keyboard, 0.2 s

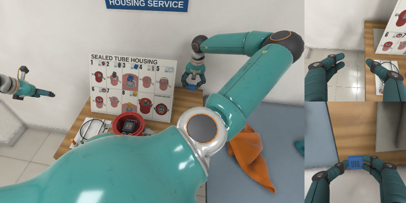R 187 600 654, 0 100 3, -97 -1 23, 29, tips 0 -23 144, 12 23 146, -12 23 146. L -480 511 523, 10 82 57, 98 1 -19, 51, tips 0 35 146, 12 -34 147, -12 -34 147. Base. Camera 702, -2 74 68, 100 3 0

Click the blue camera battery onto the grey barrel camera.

R> x15 B -21 20 -4.5
